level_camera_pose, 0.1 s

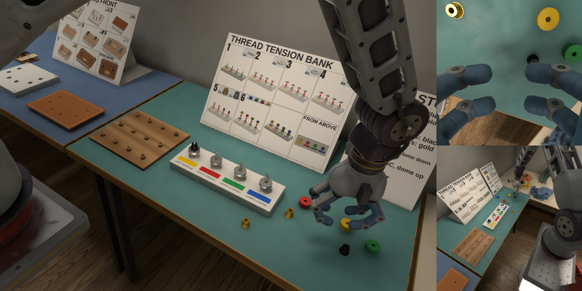R 270 482 391, -1 100 0, 99 1 -14, 29, tips 18 -23 131, 18 22 131, -18 22 130, -18 -22 131. Base. Camera 575, 4 62 79, 100 -6 0
R568620348499600500599501486029t500500500i500500500m500500500r500500500 B500500500

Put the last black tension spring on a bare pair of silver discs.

R574626342499600500596501471029t500500499
